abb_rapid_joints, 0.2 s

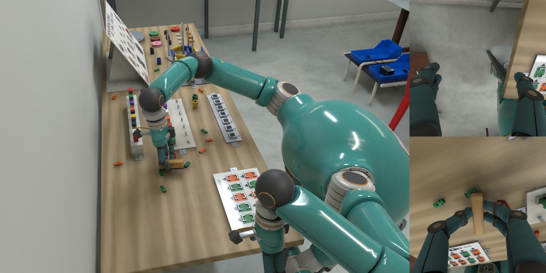R joints 143 56 -87 84 -63 95 -15, 552 -96 845, -13 4 -99, -29 -96 0, 14, tips 0 -16 146, 12 15 147, -12 16 146. L joints 135 110 -64 119 -60 112 -44, 388 361 915, -1 0 -100, 0 -100 0, 126, tips 0 75 145, 12 -74 147, -12 -74 147. Torso joints 230. Base. Camera 608 800 1640, -16 -77 -61, -98 20 0
T_ROB_R: MoveAbsJ [142.9,56.4,-87.4,83.7,-62.8,95.0,-14.9], vmax, fine, tool0;
T_ROB_R: g_MoveTo 13.8;
T_ROB_R: Set_thumb [0.0,-15.6,145.6];
T_ROB_R: Set_index [11.5,15.0,146.8];
T_ROB_R: Set_middle [-11.5,15.5,146.2];
T_ROB_L: MoveAbsJ [135.0,110.2,-64.2,118.5,-60.4,111.6,-44.2], vmax, fine, tool0;
T_ROB_L: g_MoveTo 126.1;
T_ROB_L: Set_thumb [0.0,75.1,145.5];
T_ROB_L: Set_index [11.5,-74.0,146.6];
T_ROB_L: Set_middle [-11.5,-74.0,146.6];
Set_torso [229.6];
Set_base [0.0,0.0,0.0];

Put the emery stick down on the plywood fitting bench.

T_ROB_R: MoveAbsJ [142.1,56.1,-87.6,83.0,-63.4,94.6,-15.7], vmax, fine, tool0;
T_ROB_R: g_MoveTo 0.0;
T_ROB_R: Set_thumb [0.0,8.9,134.0];
T_ROB_R: Set_index [11.5,-6.6,137.1];
T_ROB_R: Set_middle [-11.5,-3.1,138.4];
